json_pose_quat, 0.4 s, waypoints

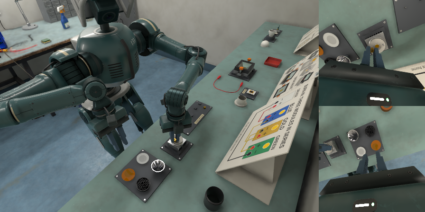R 353 -271 158, 33 -4 -94, -13 -99 -1, 24. L 450 -84 73, 0 -1 -100, 61 79 -1, 11. Base. Camera 714 -489 671, -48 58 -66, 79 62 -3
{"right": {"position": [0.353, -0.271, 0.158], "rotation": [0.009, 0.983, -0.065, 0.171], "gripper": 0.024}, "left": {"position": [0.450, -0.084, 0.073], "rotation": [0.001, 0.324, 0.946, -0.005], "gripper": 0.011}, "base": [0.000, 0.000, 0.000]}

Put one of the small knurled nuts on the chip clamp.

{"left": {"position": [0.449, -0.084, 0.072], "rotation": [0.002, 0.179, 0.984, -0.003], "gripper": 0.026}, "base": [0.000, 0.000, -0.001]}
